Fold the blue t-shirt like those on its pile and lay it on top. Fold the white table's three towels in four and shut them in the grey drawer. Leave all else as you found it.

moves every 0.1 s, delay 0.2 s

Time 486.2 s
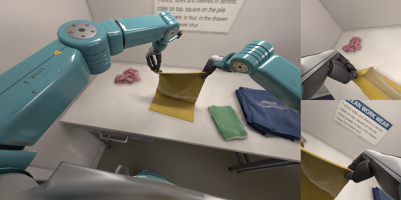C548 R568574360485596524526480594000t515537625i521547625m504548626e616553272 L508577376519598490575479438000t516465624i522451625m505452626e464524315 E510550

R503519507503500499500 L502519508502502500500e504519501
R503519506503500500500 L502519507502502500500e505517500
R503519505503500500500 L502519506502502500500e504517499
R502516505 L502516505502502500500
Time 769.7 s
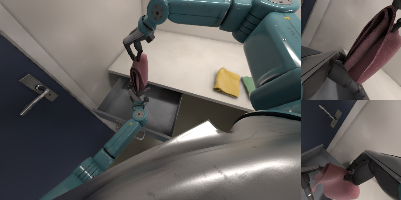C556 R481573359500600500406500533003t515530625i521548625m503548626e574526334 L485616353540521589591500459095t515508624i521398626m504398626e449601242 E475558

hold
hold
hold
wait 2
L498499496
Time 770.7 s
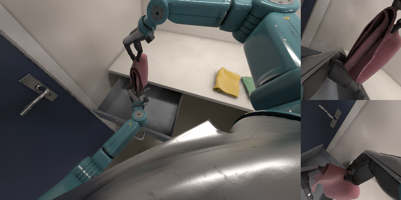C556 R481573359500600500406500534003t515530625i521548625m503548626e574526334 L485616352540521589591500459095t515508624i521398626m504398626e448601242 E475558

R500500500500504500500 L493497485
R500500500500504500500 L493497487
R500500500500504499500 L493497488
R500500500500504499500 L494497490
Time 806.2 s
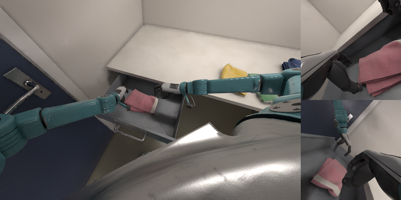C556 R515620338461591514414458530036t515521624i521572625m504572625e615554304 L460633341502598519497519402072t515496624i521410625m504410625e406561265 E475558

L496519503493491500500e515504507
L497520503493491499500
L497519503493492499500
L498516502494494500500
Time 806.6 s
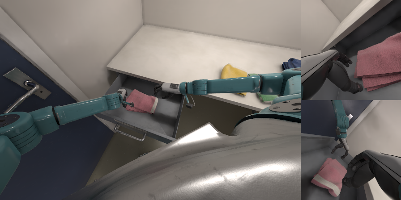C556 R515620338461591514414458530036t515521624i521572625m504572625e615554304 L458641341500600507511507401072t515496624i521410625m504410625e413564268 E475558

L499511501496496500500
L499506500
L500502500500499500500
hold
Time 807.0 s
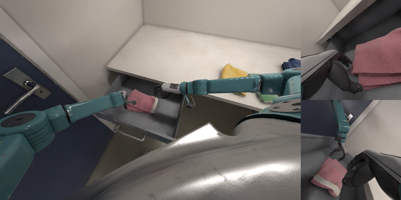C556 R515620338461591514414458530036t515521624i521572625m504572625e615554303 L458648342500600499520499402072t515496624i521410625m504410625e419566269 E475558

hold
hold
hold
hold
hold
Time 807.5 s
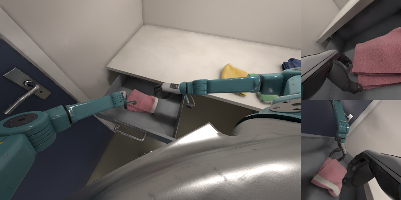C556 R515620338460591514414458530036t515521624i521572625m504572625e615554303 L457648342500600498521498402072t515496624i521410625m504410625e419567269 E475558

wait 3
L500501500
L500503500
L500505500500501500500
L501505500
L501505500500501500500
L501506499
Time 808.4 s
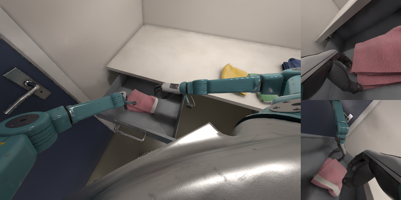C556 R515620338460591514414458530036t515521624i521572625m504572625e615554303 L457650342500600498520498402072t515496624i521410625m504410625e419567269 E475558

L500505499
L500503500500501500500
L500502500
hold
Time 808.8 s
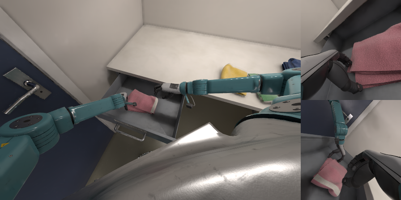C556 R515620338460591514414458530036t515521624i521572625m504572625e615554303 L458652342500600498520498402072t515496624i521410625m504410625e420569269 E475558

L500500500
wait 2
L500501500
L500502500
L500503500
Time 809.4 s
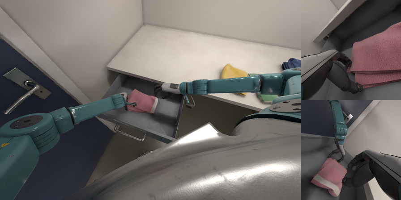C556 R515620338460591514414458530036t515521624i521572625m504572625e615554304 L458652342500600498519498402072t515496624i521410625m504410625e420569269 E475558

L500503500
hold
hold
L500502498500499500500t500492500i500506500m500506500
L500502496501497500500t500487500i500511500m500511500
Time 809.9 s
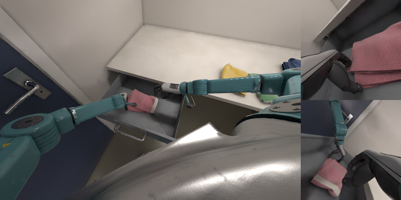C556 R515620338460591514414458530036t515521624i521572625m504572625e615554304 L458653342500600499519499402072t515497624i521410625m504410625e421569269 E475558

L500502496501497500500t500486500i500512500m500512500
L499501496501497500500t500488500i500512500m500512500
L499501495500496500500t501495500i500504500m500501500
L499502495500496500500t502481497i500513498m500506499
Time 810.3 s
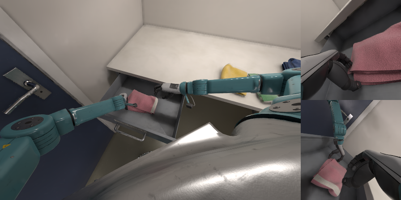C556 R515620338460591514414458530036t515521624i521572625m504572625e615554304 L458653341500600500521500402057t515489624i521416625m504417625e420570268 E475558

L500502496500496500500t503468490i499521495m500510497
L500501496500495500500t503465488i499524494m500513497
L500501497499495500500t502478492m500511498e502499502
L500500497499495500500t500494499i500509498m500506500
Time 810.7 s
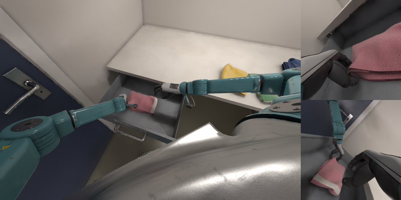C556 R515620338460591514414458530036t515521624i521572625m504572625e615554304 L457653339500600501527501404024t516468622i521432624m504428624e420571267 E475558

L499500497500494500500t499500502i500505500m500502502
L500500496500494500500t499504503i500503501
Lt499504502
Lt500503502
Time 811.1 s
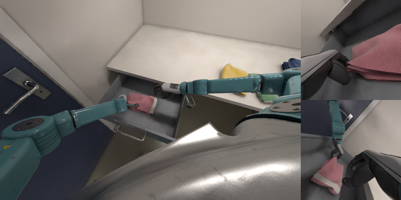C556 R515620338460591514414458530036t515521624i521572625m504572625e615554303 L457653338500600501535500406006t517459620i521438623m504437623e420571267 E475558

L500501500t500503501i500501500
Lt500503501m500500501
Lt500503501i501500501
Lt500503501i501499501
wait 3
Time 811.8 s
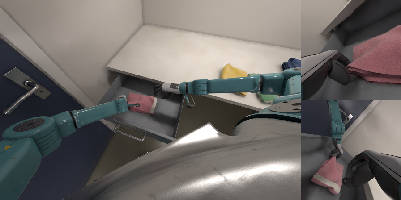C556 R515620338460591514414458530036t515521624i521572625m504572625e615554304 L457653337500600501537501407014t515467624i521438625m504437625e421571267 E475558

L500501498i500499500
L501501497t500505501i500496501m500497501
L501502497t500511501i500491501m500491501
L501502497t500514500i500488500m500488500
L501502496t500513500i500488500m500488500
L501502496t500510500i500490500m500491500
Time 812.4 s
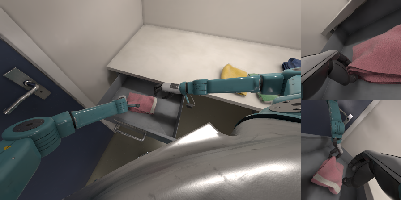C556 R515620338460591514414458530036t515521624i521572625m504572625e615554304 L458653337500600501537501407020t515470624i521435626m504435625e420572267 E475558

L501501496t500507500i500493500m500494500
L501502497t500505500i500495500m500496500
L501502498
Lt500499500m500498500
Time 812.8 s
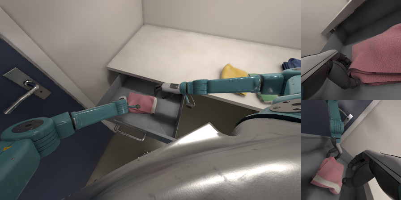C556 R515620338460591514414458530036t515521624i521572625m504572625e615554304 L458653335500600501537501407044t515482624i521424625m504424625e420572267 E475558

Lt501491500i500504500m500502500
Lt501483498i500510499m500505499
Lt502476495i499516497m500508498
Lt502480495i499514497m500508499
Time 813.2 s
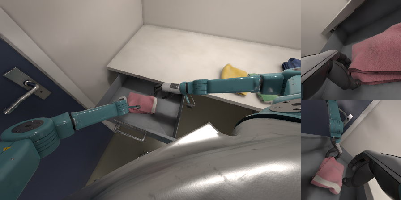C556 R515620338460591514414458530036t515521624i521572625m504572625e615554304 L459653335500600501538501407048t515484624i521421625m504421625e419572266 E475558

Lt501492498i500507499
Lt499501501i500501501
Lt499506503i500499501m500501501
Lt499506502i500498501
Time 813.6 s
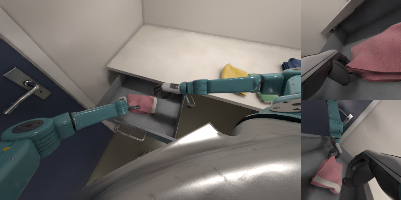C556 R515620338460591514414458530036t515521624i521572625m504572625e615554303 L459653334500600500538500407014t517461620i520436623m504430623e420572266 E475558

Lt499505502
hold
Lt500503501i500498501m500500501
Lt500503501
L500500500i500498501
L500498500t500509501i501492501m500494501
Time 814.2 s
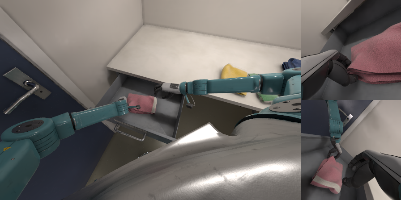C556 R515620338460591514414458530036t515521624i521572625m504572625e615554304 L459653335500600501537500407021t515469623i521434624m504431624e420572266 E475558

L500495500t500519501i501482501m500484501
L500495500t500526500i500476500m500480500
L500496499t500522500i500481500m500482500
L500497498
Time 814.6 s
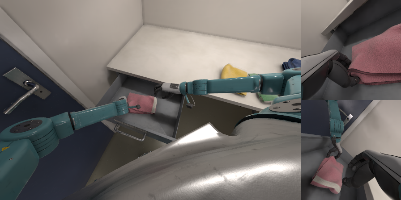C556 R515620338460591514414458530036t515521624i521572625m504572625e615554303 L459652334500600500537500407036t515477624i521427626m504426626e419572266 E475558

L500497498
L500498499
L500498499
L501498499
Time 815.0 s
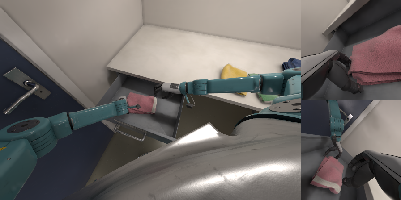C556 R515620338460591514414458530036t515521624i521572625m504572625e615554303 L459650334500600500537500407076t515499624i521408626m504408626e418571266 E475558

L501498498
L501498498
L501497498
hold
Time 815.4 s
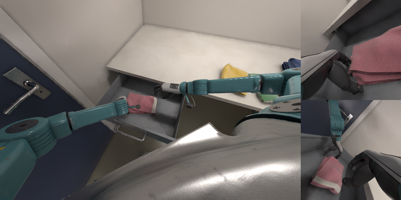C556 R515620338460591514414458530036t515521624i521572625m504572625e615554303 L459649333500600500537500407077t515499624i521408626m504408626e418571266 E475558

L500497499
L496492499
L492487500e491490501
L491484500500499500500e489487501
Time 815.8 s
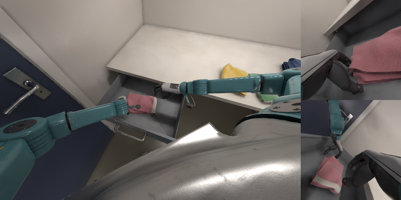C556 R515620338460591514414458530036t515521624i521572625m504572625e615554303 L459648332500600500537500407077t515499624i521408626m504408626e417570266 E475558

L492482499
L493483499
L494484499
L497490500
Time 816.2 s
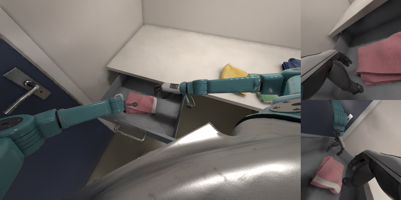C556 R515620338460591514414458530036t515521624i521572625m504572625e615554303 L455641332500600501538501408077t515499624i521408626m504408626e412566266 E475558

hold
L500500500
hold
hold
R501496500500500499500t500494500i500506500m500506500 L502500500500504500500t500505500i500494500m500494500
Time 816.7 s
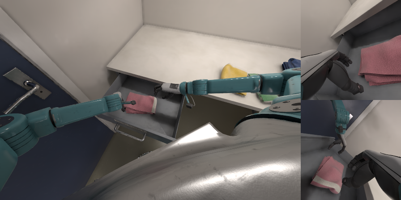C556 R515620338460591514414458530036t515521624i521572625m504572625e615554303 L454638332500600501538501408077t515499624i521408626m504408626e410564266 E475558

R502492500499500498500t500489500i500511500m500512500 L503499500500507500500
R504487500499500497500t500488500i500512500m500512500 L504497501500511500500t500505500
R507484499499500497500 L505497501500514500500t500502500
R509483498499500497500 L506497502500516500500
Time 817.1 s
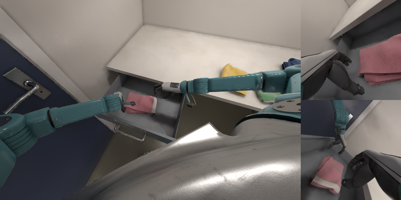C556 R516618338462592513414460530050t515515624i521580625m504580625e615552304 L455637332500600501532501405086t515504624i521402626m504403626e409563266 E475558

R511483498499500497500 L506497502500516500500e495490502
R513484499499500496500 L507497502500516500500e496489503
R514485499498500496500 L507498502500516500500
R515485498498500497500 L507498502499516500500
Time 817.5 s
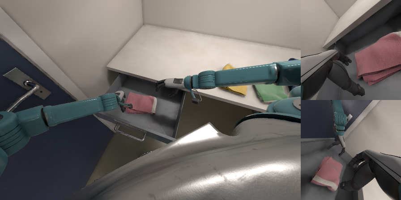C556 R519612337466593513412464531061t515509624i521585625m504585625e617543304 L457636333500600501512501401088t515505624i521402626m504402626e407560266 E475558

R516486498499500497500 L506498502499516499500
R517487498499499497500 L507499503500516499500
R518488499498499496500 L507500502500515500500
R519489499498500496500 L508499502500515500500
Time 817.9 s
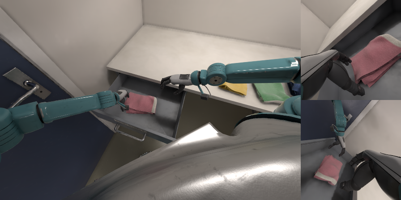C556 R527605336471595511410470532061t515509624i521585625m504585625e621537299 L461635334500600500485500401088t515505624i521402626m504402626e406557267 E475558

R520490499499500497500 L508500503500515500500e505487507
R523491500499499497500e509499479 L508500504500514500500e507488508
R528491502499499497500 L508500504500512500500e507495506
R534491505499499497500 L509502503500511500500e507501504
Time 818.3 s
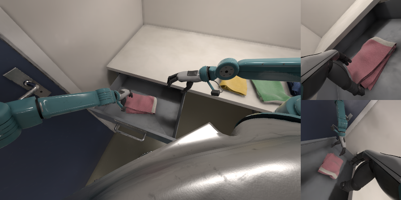C556 R536600336476597509408475531061t515509624i521585625m504585625e626534292 L464635335500600500463500407088t515505624i521402626m504402626e407553269 E475558

R539492507498499496500 L510503504500511500500e509500505
R544492509498499496500 L511503505500511499500e511501506
R547492510499499497500 L511503505500511500500e511503505
R549492511499499497500 L511504504500512500500e512503506
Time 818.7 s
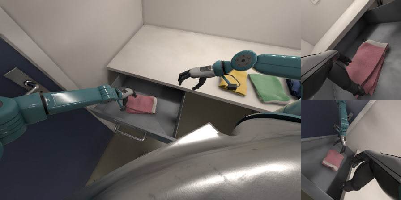C556 R549597338480598507407479531061t515509624i521585625m504585625e629534281 L467636337500600500450500413088t515505624i521402626m504402626e411552271 E475558

R550493512499499496500 L510504505500512500500
R549494512499499496500 L509504506500511500500
R548495512499499496500 L509505504500511500500
R545495511499499496500 L508506503500511500500
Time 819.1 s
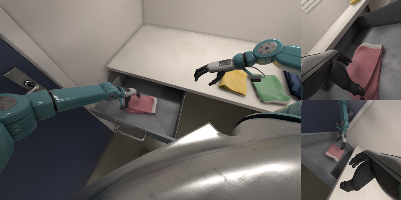C556 R572593343485599505406484529061t515509624i521585625m504585625e631535274 L472638339500600500435500424088t515505624i521402626m504402626e416553274 E475558

R541497509498499496500 L506506503500511500500
R536498508498499496500 L505505503500511500500
R531499506499499496500 L503505502500510500500
R527500505 L502505501500506500500
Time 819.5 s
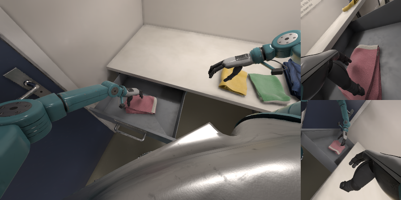C556 R591592347490599503405489528061t515509624i521585625m504585625e631535274 L476640340500600499423500436088t515505624i521402626m504402626e420558274 E475558

R525500504499500498500 L502505501
R524500503499500498500 L502505501501501500500
R523500503500499498500 L501506501
R523500503500499498500 L501506500
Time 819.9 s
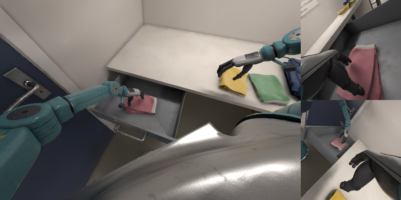C556 R602591350493600502404493527061t515509624i521585625m504585625e631534276 L477642341500600499419500442088t515505624i521402626m504402626e424563273 E475558

R522500504499500498500 L501506500
R520501503499500498500 L501506501500501500500
R519502502500499498500 L501507501
R518502502500499498500 L501507501
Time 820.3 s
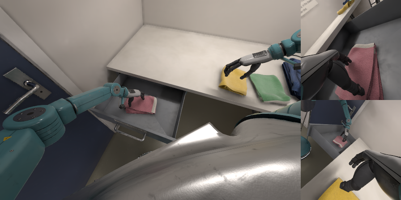C556 R612591351495600501404495526061t515509624i521585625m504585625e630534278 L477644341500600500418500442088t515505624i521402626m504402626e425565273 E475558

R517501502 L501507500
R515502502499500498500 L501508500500501500500
R514503501 L500508500
R512503501499499498500 L500508500e508509497
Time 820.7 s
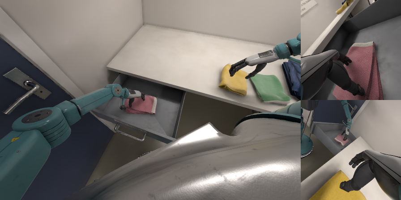C556 R620592352497600501403497525061t515509624i521585625m504585625e629534281 L477647341500600500418500443088t515505624i521402626m504402626e428567273 E475558

R510503500500499498500 L500508500e508509497
R507503500 L500507500e507508497
R504503500500500499500 L500506500500501501500m500499499e506506498
R502502500 Lt500499500
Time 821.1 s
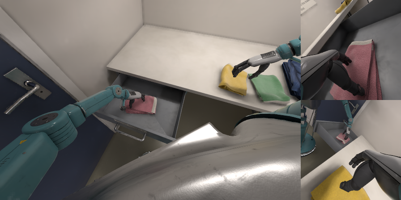C556 R624593352500600501403500524061t515509624i521585625m504585625e629534284 L478650342501600500417501444089t515505624i521402626m504402626e431571272 E475558

L500505499
Li500499499
Lt500498500
hold
Lt500497501 E493491
